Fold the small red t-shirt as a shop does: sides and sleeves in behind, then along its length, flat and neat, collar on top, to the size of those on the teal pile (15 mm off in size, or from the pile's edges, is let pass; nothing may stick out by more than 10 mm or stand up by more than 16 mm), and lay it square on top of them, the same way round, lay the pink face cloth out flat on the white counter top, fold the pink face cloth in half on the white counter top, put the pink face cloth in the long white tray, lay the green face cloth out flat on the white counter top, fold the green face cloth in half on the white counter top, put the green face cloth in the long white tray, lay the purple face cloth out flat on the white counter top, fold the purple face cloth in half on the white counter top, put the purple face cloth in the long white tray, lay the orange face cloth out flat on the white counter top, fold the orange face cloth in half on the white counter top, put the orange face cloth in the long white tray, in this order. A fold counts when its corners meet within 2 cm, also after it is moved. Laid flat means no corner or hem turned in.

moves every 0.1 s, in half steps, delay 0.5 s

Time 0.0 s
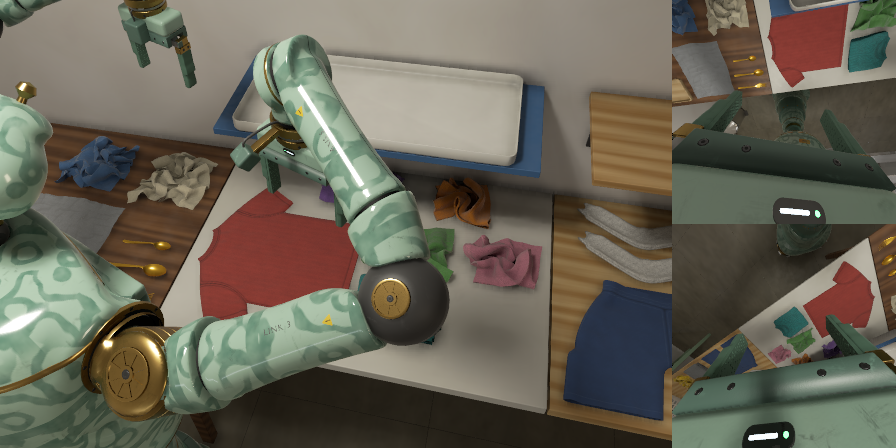C548 R483659402500600499418500558110e511630340 L416662490499600500581500442110e347624478

hold
B502497503
B505489512
R502500499 B511477524
L507500498 B517466535
B522457543
B526451550
B528447555
B529446557
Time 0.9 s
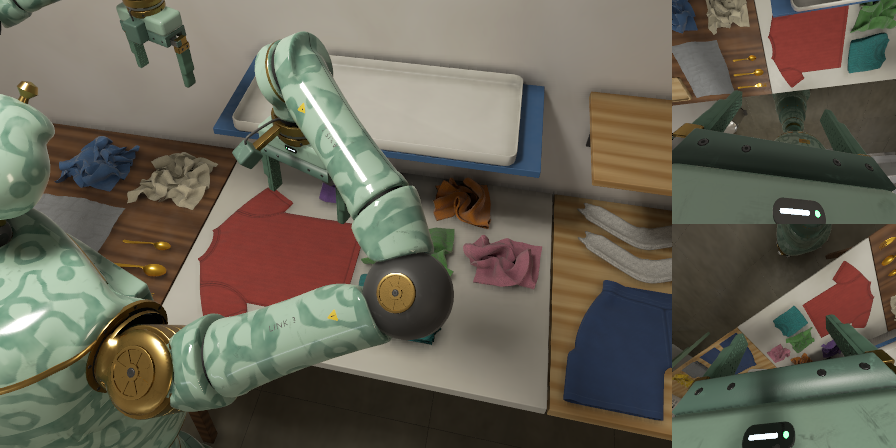C548 R485658404500600499416500555110e517630343 L416662490500600500583500445110e348624476

B528447556
B526451551
B522457544
B517466535
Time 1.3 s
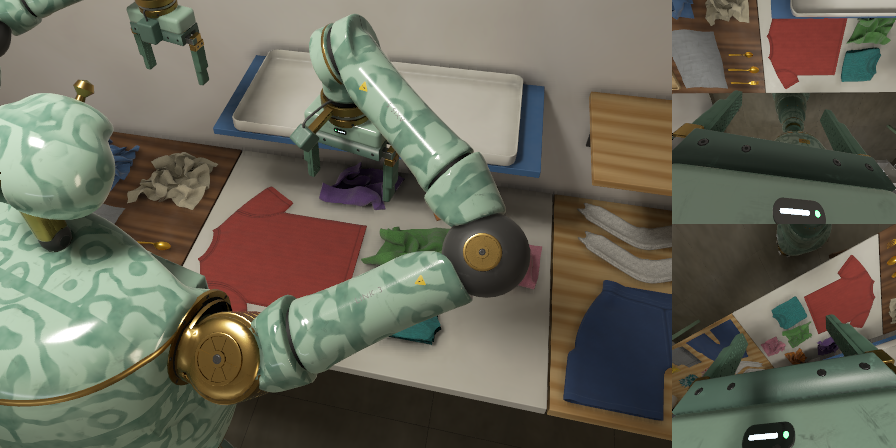C548 R503659415500600499410500543110e541630359 L422662490499600500590500457110e356624467

B511477524
B506488512
hold
hold
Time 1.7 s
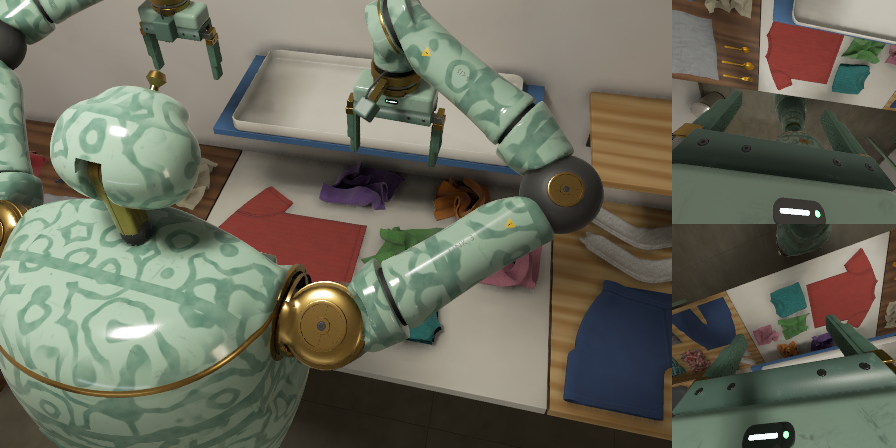C548 R518659430500600499404500529110e563630380 L427662492499600499596501471110e364624459

hold
hold
hold
hold
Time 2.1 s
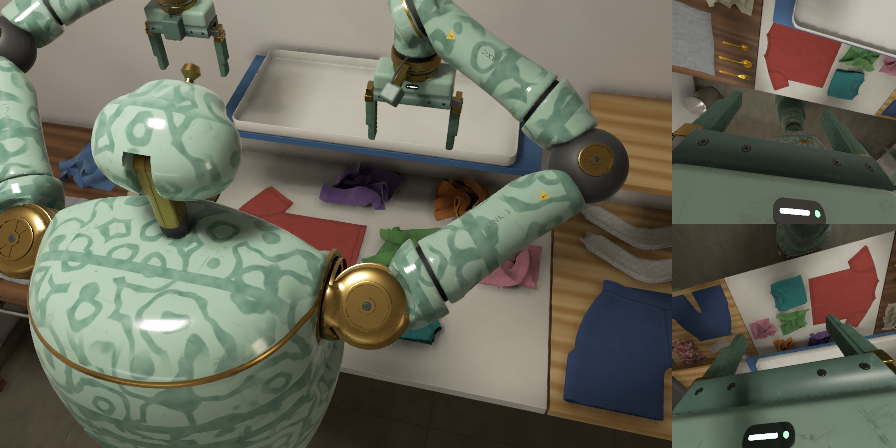C548 R522659435500600499403500524110e570630387 L428662492499600499597501475110e368624457

R498508499e501506498 L498508499e501502498
R498520499e501514498 L498520499e501510496
R500532500e501528498 L500534500e501524498
R502542501e502538501 L502542501e500534500
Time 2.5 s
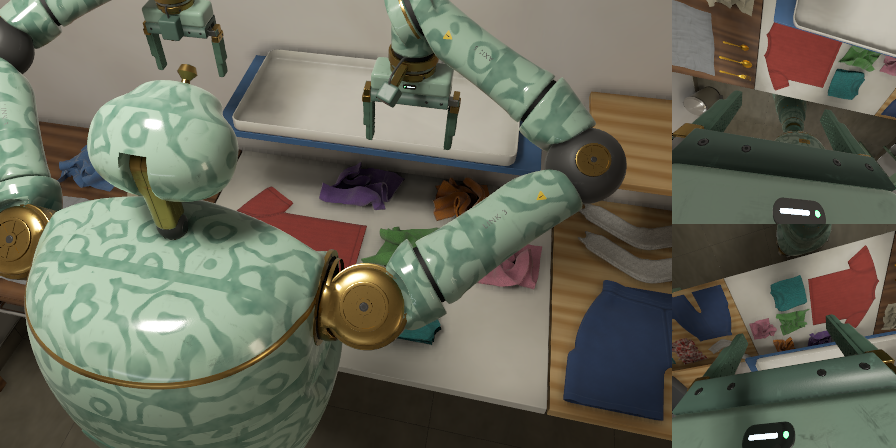C548 R522659434500600499403500525110e570630387 L428662492499600499597500475110e367624457

R502554501e504546501 L502552501e498540501
R500554500e506548502 L500554500e497542503
R498548499e503546503 L498548499e497540503
R498546499e503544505 L500546500e497540503
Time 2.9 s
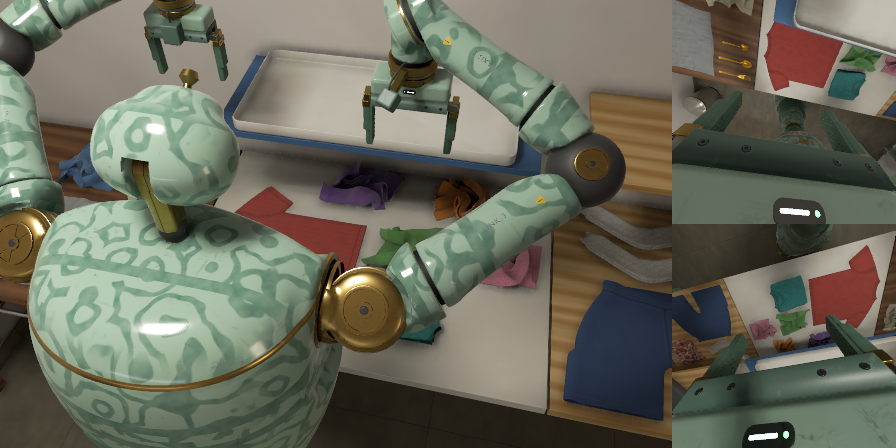C548 R522663434500600499403500524110e570633386 L428666492499600499597501475110e367626456

R500544500e503544505 L501546498e499540504
R500544500e503546505 L501544498e499540504
R500546500e505548506 L500546500e498542506
R499546498e505546506 L498544499e498542508
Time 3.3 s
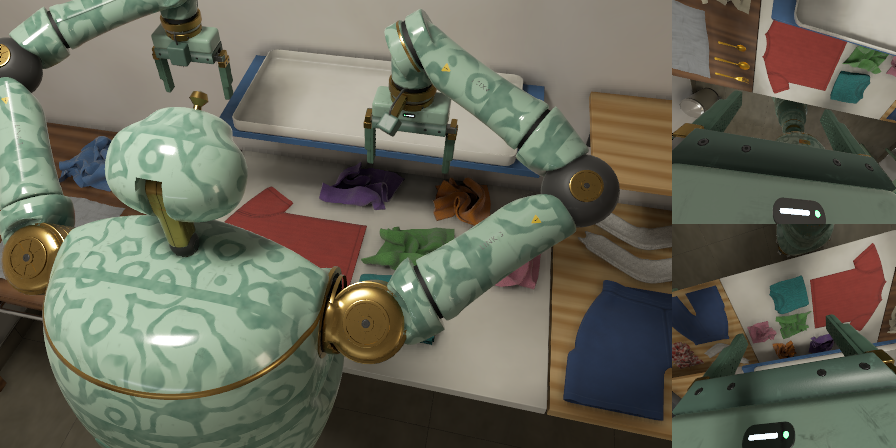C548 R522674435500600499403500525110e571643387 L428677493499600499597500475110e367635457

R501540498e505542506 L498538499e498540506
R500538500e504542507 L501538498e497544510
R500538500e504540507 L501540498e497546511
R501538498e505540506 L498540499e496550513
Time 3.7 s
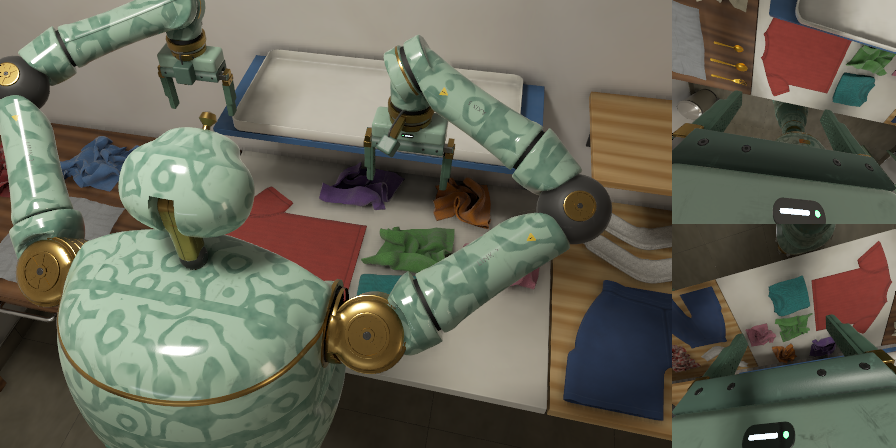C548 R522684435500600499403500525110e572653388 L428687493499600499597500475110e366644458

R499538498e505542506 L498538499e496552513
R499538498e504542507 L499536498e497548511
R499532498e502538507 L498530499e497532503
R499522498e501530504 L498520499e499516496
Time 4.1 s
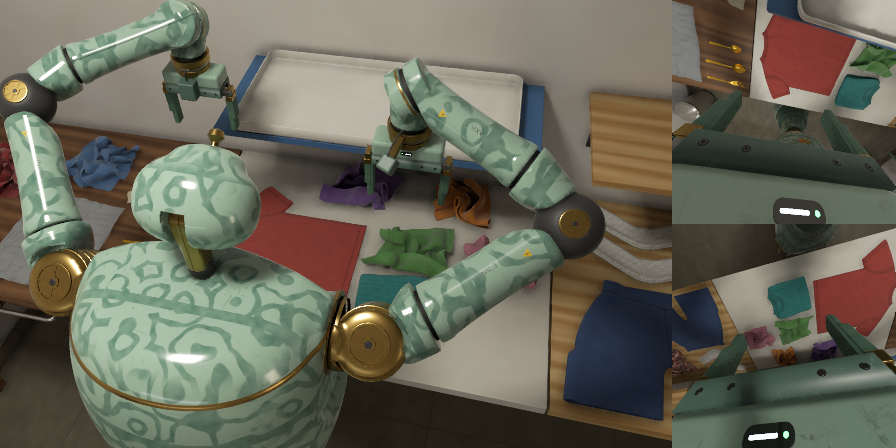C548 R522692435500600499403500525110e573662389 L428696493499600499597500475110e365653459

R499508496e501516502 L499508498e500502494
hold
hold
hold
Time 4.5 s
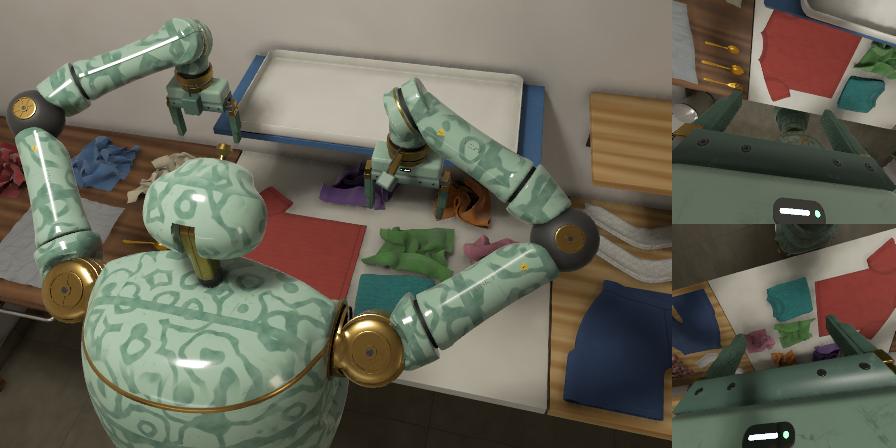C548 R522700435500600499403500525110e573670390 L428703493499600499597500475110e364662461

hold
R489520509500508500494 L498524493502508501494
R479536515500516500488 L494548486502516499488
R473548521500522500500 L493562483501522498500
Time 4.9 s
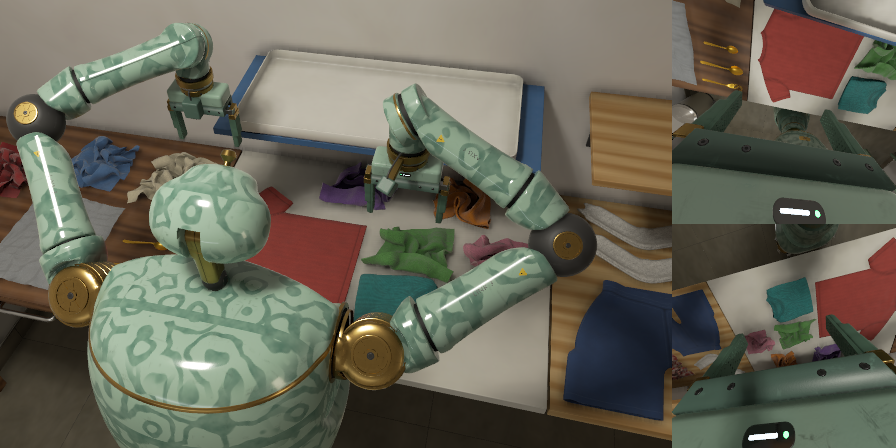C548 R522701434500600500403500525110e574672391 L428704492500600500597500475110e364662461

R470550522500526500492 L493566483500524500492
R470556522500526500500 L494570479500526500500
R470558522502528501491 L492574477500528500491
R466562523502530501500 L489578474500530500500
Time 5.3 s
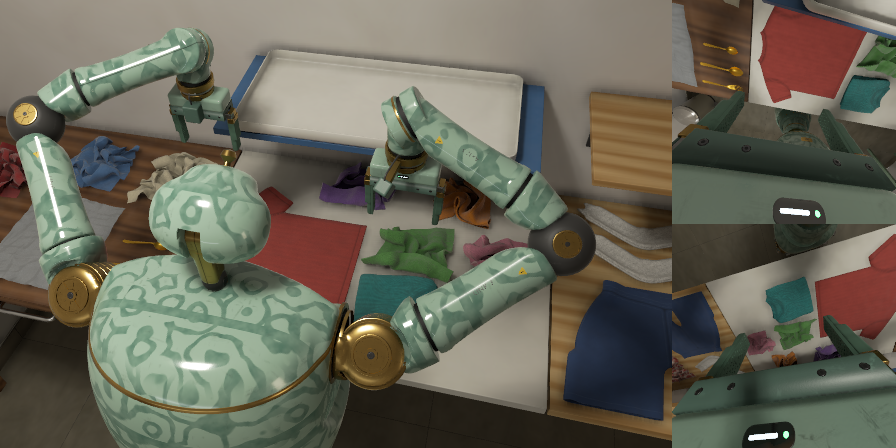C548 R520705436500600499405500530098e573674393 L427709491499600500595501470098e362665462

R466566523500532500491 L489580474500530500491
R466570523500532500500 L490582472500532500500
R466570523502534501490 L490582470500534500490
R466572521502536501500 L489582467499536502500
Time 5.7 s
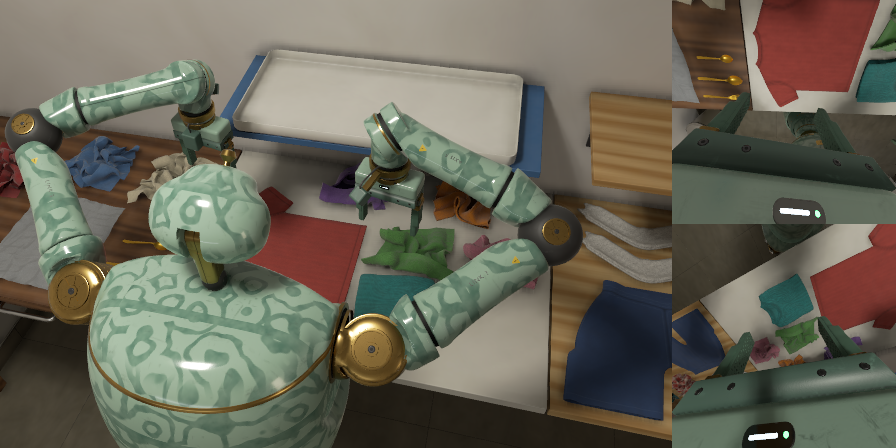C548 R514716440500600499412500547081e572679402 L426724487500600500588500452081e357674464

R467574519502538501490 L487582467499536502490
R468576517500538500500 L488580465500536500500
R468574516500536500489 L488578463500536500489
R471574514502536501500 L488576463500538500500
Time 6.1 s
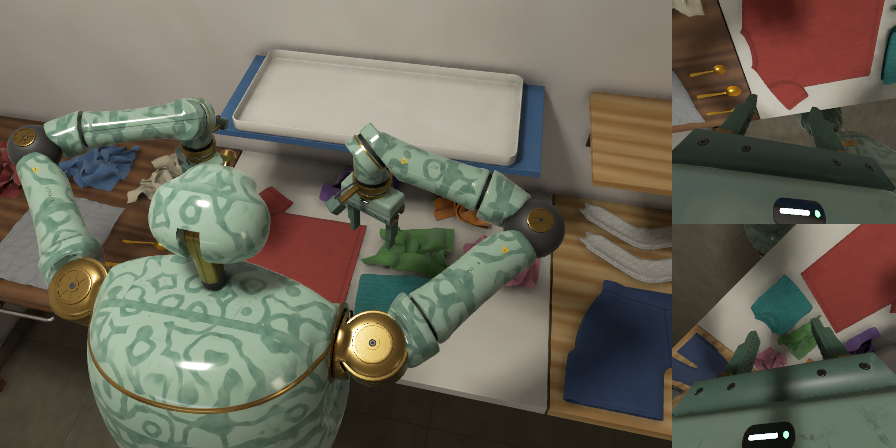C548 R506731445500600499426501567062e569686411 L424741481500600500574500433062e352685466

R471574512502538501500 L488574463500538500500
R474574511502538501500 L488570463502536501500
R474574509502538501500 L489566461500536500500
R477572506502536501500 L487562461500536500500
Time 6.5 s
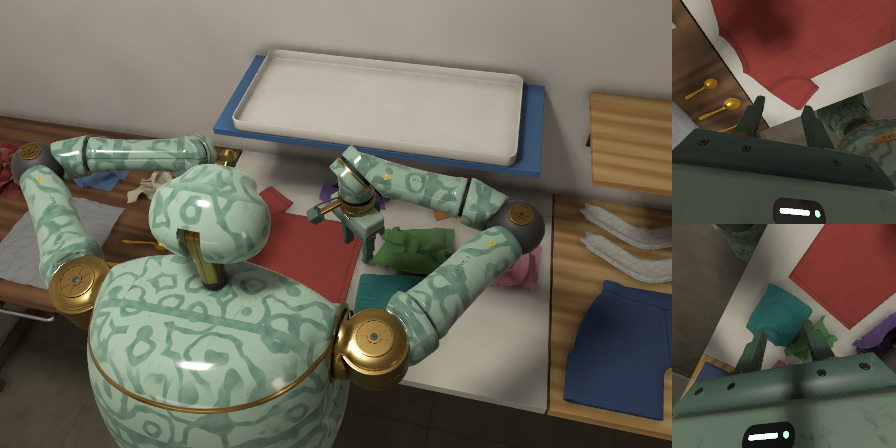C548 R499747449500600499446501584041e565695419 L421758474500600500554500416041e349696467

R478568504502534501500 L488558463500534500500
R480564503502534501500 L488554463502532501500
R481562501500532500500 L490550464500532500500
R484560499500530500500 L490544464500532500500
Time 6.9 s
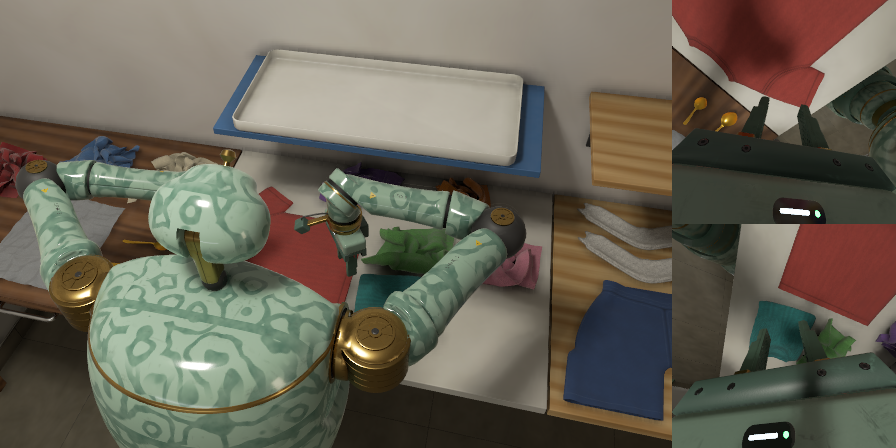C548 R493763452500600499471501596041e561706425 L419773466500600500529500404041e347707466

R485556500502530501500 L489540467500530500500
R488552498502528501500 L489536467500526500500
R489548497500524500500 L492534471500524500500
R491544495500522500500 L493530473500522500500
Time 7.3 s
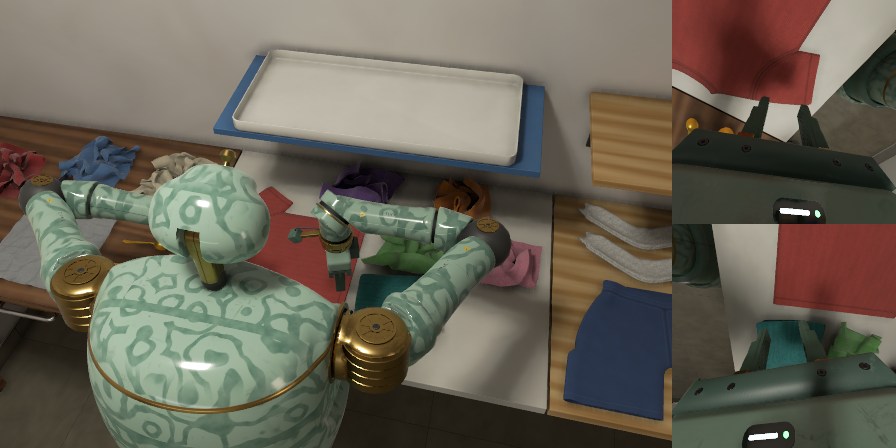C548 R489777452500600499495501600041e557716427 L416785458500600500505500400041e345715464

R493538496502520501500 L493524475499520502500
R495524496502512501500 L494512484500512500500
Re499514496 L498504493
L500500500500500500500
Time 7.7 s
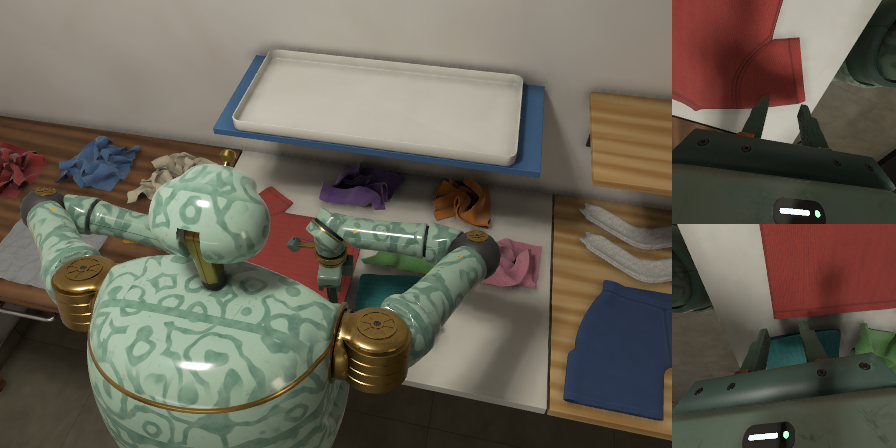C548 R486788452500600499515501599041e554725427 L414793451501600500485500401041e344721462

R501498498500500500500
hold
hold
hold
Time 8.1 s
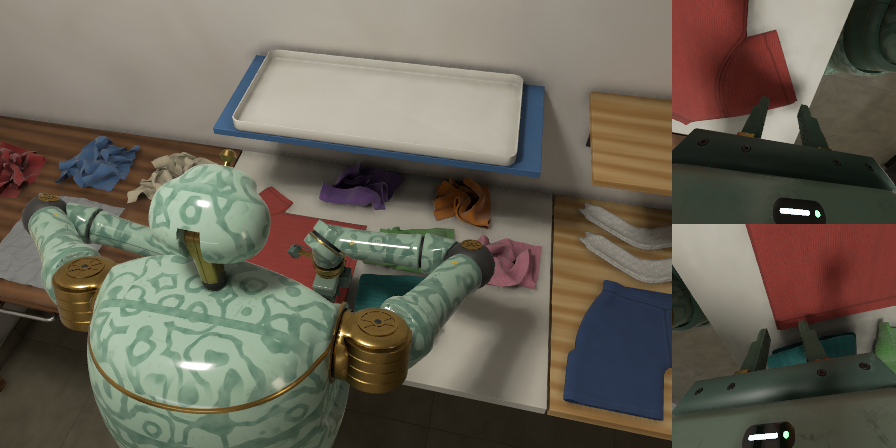C548 R485794451500600500525500597041e553730426 L413796448501600500475500403041e344723461

R502512499500500500497 L501508498
R502526499 L501518498
R505536497 L501526498
R505538497 L501528496
R505536497 L501528496
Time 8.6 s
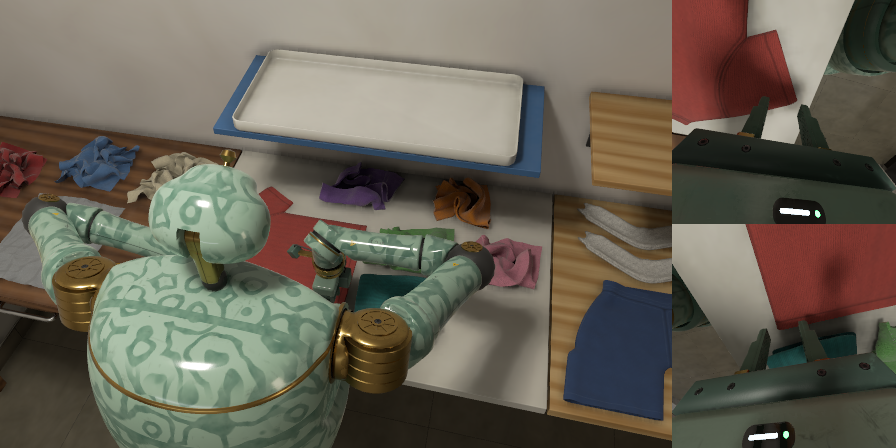C548 R485793451500600500525500597041e553730426 L413796448500600500475500403041e344723461

R505530497 L501522496
R503518497500500500497 L501512498
R501506498500500500497
L500500500500500500497
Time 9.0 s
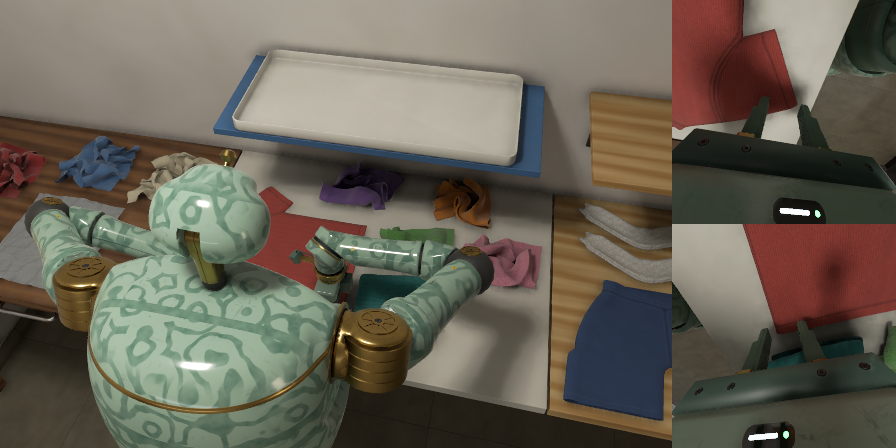C548 R486800451500600500525500597038e553733425 L414801448500600500475500403041e345726461

hold
hold
hold
hold
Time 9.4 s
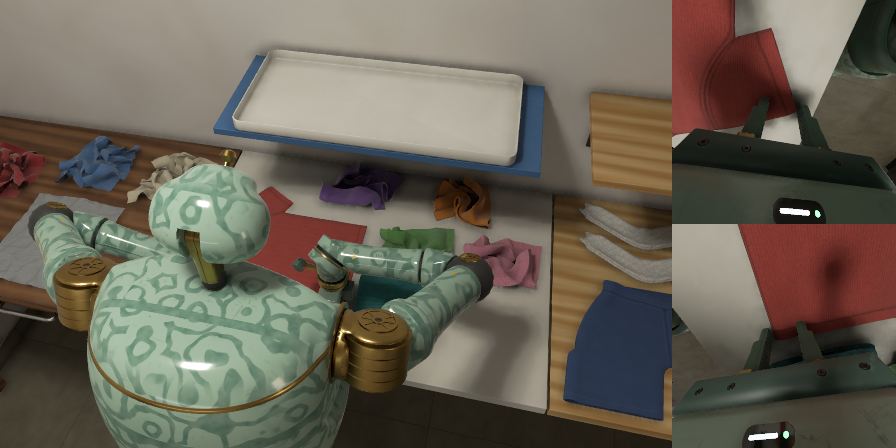C548 R487805450500600500525500597035e553736424 L414804448500600500475500403041e345728460

R500502500 L500502500
R500504500 L500504500500500500503
hold
hold
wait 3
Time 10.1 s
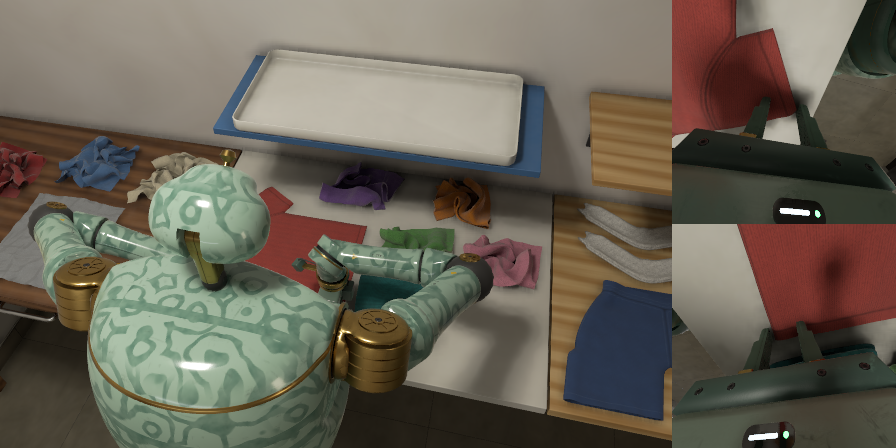C548 R487805450500600500525500597035e553736424 L414804448500600500475500403038e345728460

R500504500 L500504500
R500508500 L500506500
L498508499
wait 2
R500506500498500499497 L500506500499500502494
R500506500498500499495
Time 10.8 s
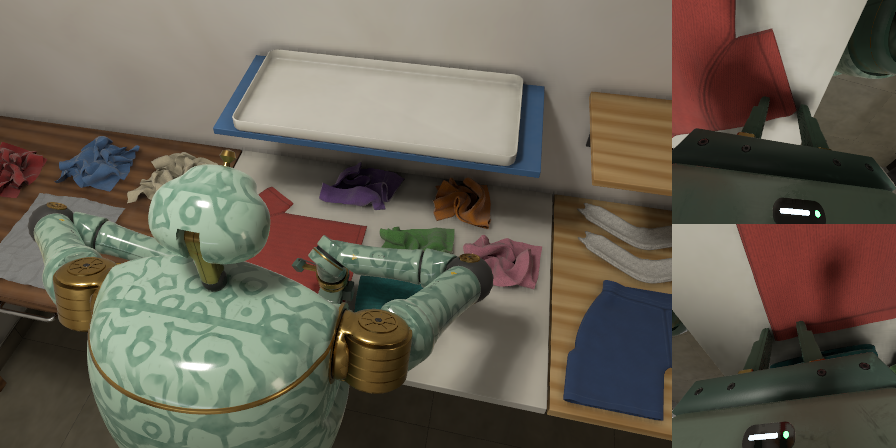C548 R487805450500600500525500597035e553736424 L414804448500600501475501403041e345729460

hold
hold
R499506496499500502495 L499506498498500499492
hold
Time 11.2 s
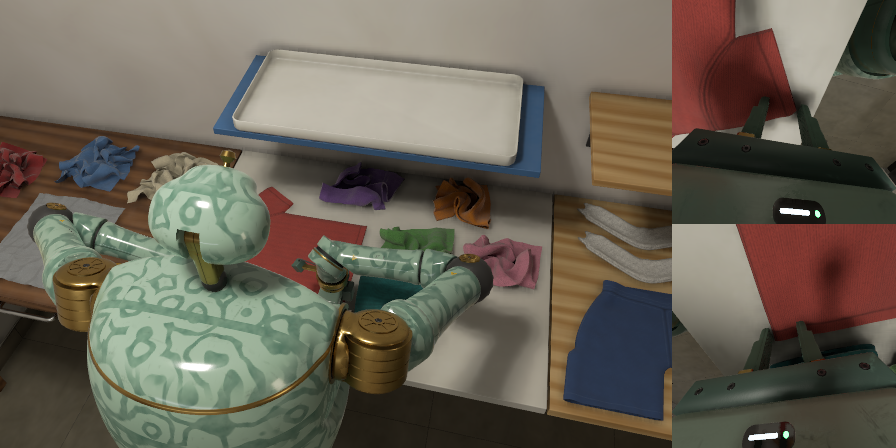C548 R487805450501600501525499597032e553736424 L414804448500600501475501403039e345729460

R499506496498500501496 L497506497498500501496
hold
R499506496498500499494 L499506498498500501494
hold
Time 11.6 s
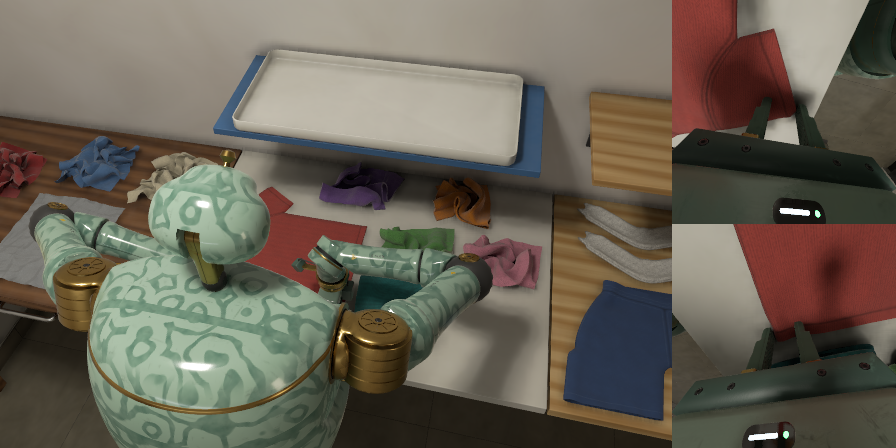C548 R487805451500600501525499597025e553736424 L414804448500600502475502403028e346729461

R499506496498500501496 L499506498498500499495
hold
R501506496498500499496 L499506496498500501495
R501506496498500499500
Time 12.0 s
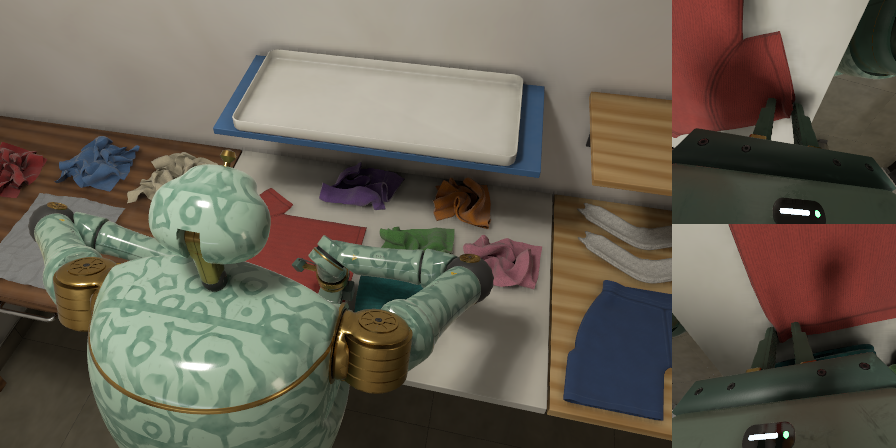C548 R487805451500600501525499597016e553736424 L414804448500600501475501403019e346729461

R501506496498500499497 L499506498499500502497
hold
L499506498498500499500
hold
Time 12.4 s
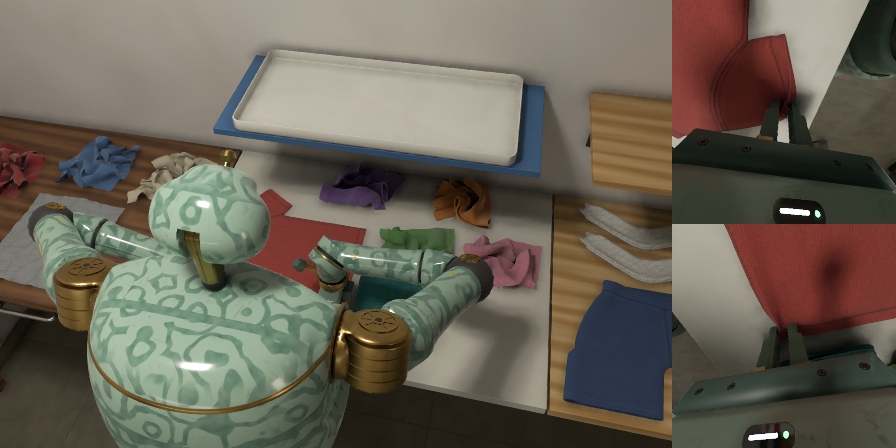C548 R487805451500600501525499597009e553736424 L414804448500600501475501403009e345729460

hold
R501506496498500501490
hold
hold
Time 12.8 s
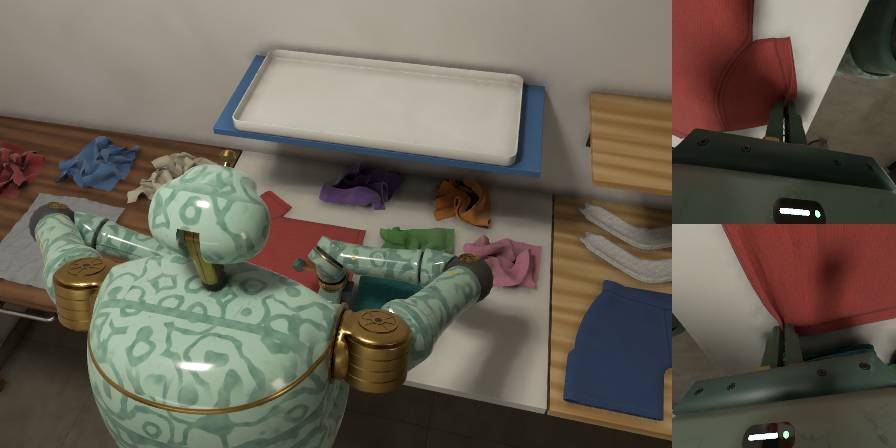C548 R487805450500600501525499597005e553736424 L414804448500600501475501403005e346729461

R501506498498500499500
hold
hold
hold
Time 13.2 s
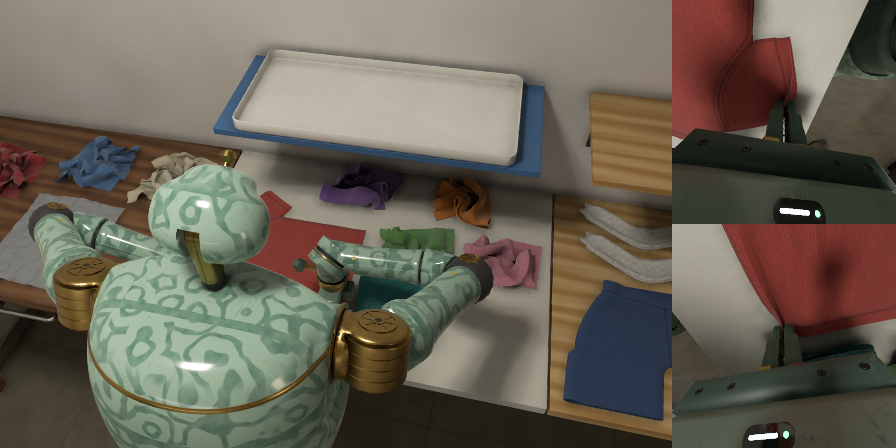C548 R487805450500600501525499597004e553736423 L414804448501600501475501403005e345729460

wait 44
R499502496496500501500 L497502495495500503500
R498500491491500502500 L498498493491500503500
R498496491489500503500 L498494491489500503500
R497492489489500503500 L497492489487500502500
R498492487489500503500 L496490486484500504500
R496492484487500502500 L494490484484500504500
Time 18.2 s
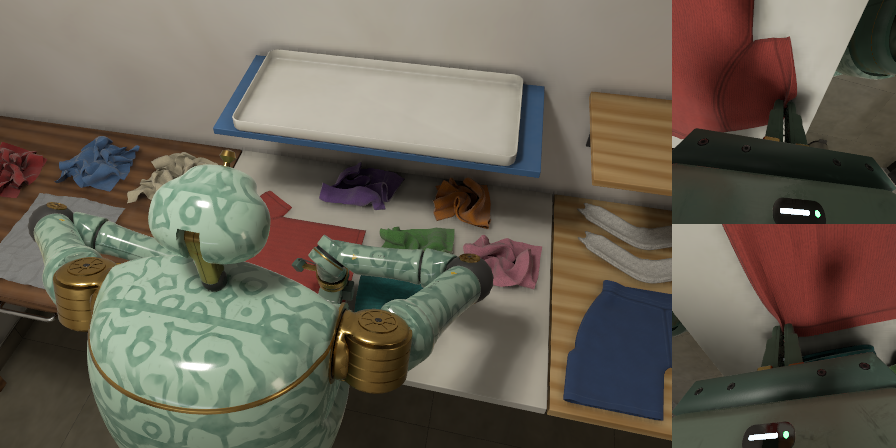C548 R487805450500600500525500597004e553736424 L414804448500600501475501403005e346728461

R496492480486500504500 L496490480484500504500
R493490475486500504500 L495490475482500505500
R492492471484500504500 L493492473482500505500
R492492471484500504500 L492492471482500505500
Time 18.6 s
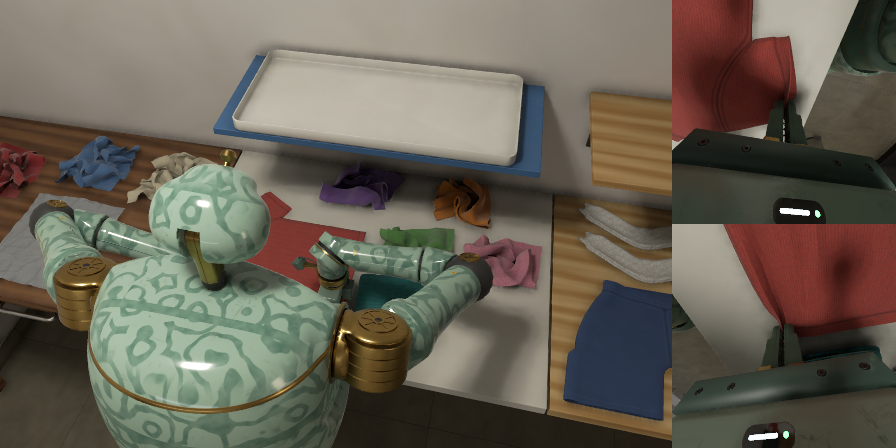C548 R486804449498600493524507597004e553735424 L413803446498600492475492403004e346727461

R493494469486500504500 L491494468484500504500
R491496466486500504500 L491494466484502504500
R491498466487500502500 L491496466484500504500
R491498466489500503500 L493498469486500504500
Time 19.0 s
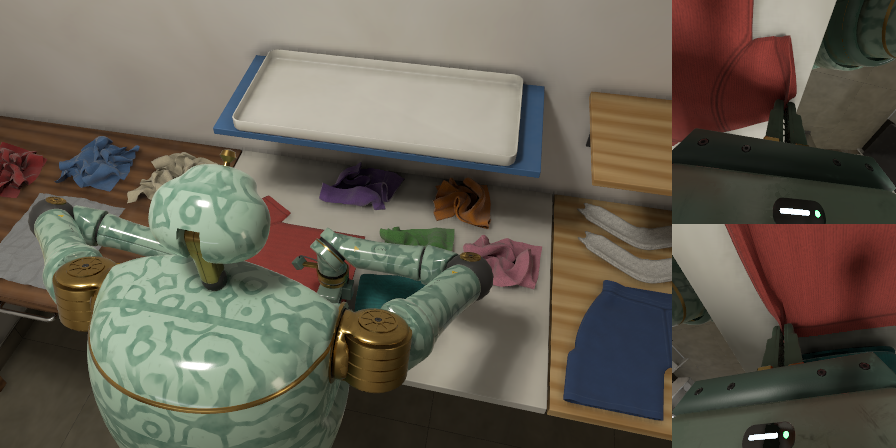C548 R485802444496599484524517596004e553735424 L412801442495598480476479405004e346726462

R493498469489500503500 L492498471488500505500
R494498471491500502500 L493498473489500503500
R497498482496500501500 L497500482
R498500493 L498500493
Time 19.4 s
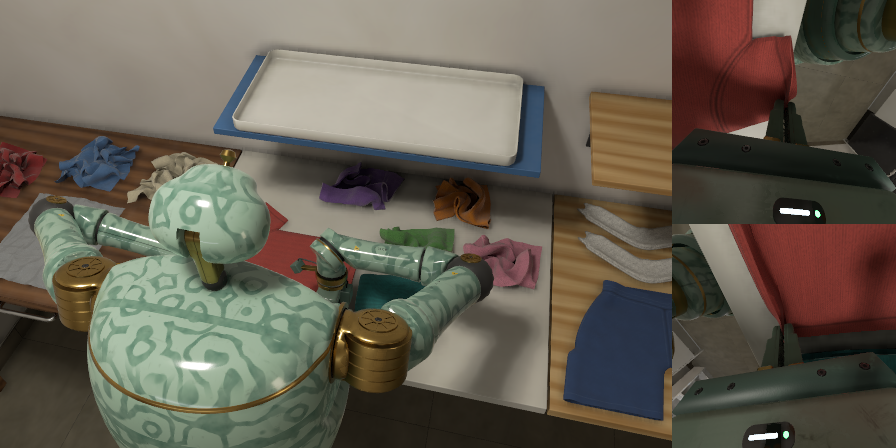C548 R483801438493596474524527593004e553736423 L410800435492595469476468408004e346726462

hold
hold
hold
hold
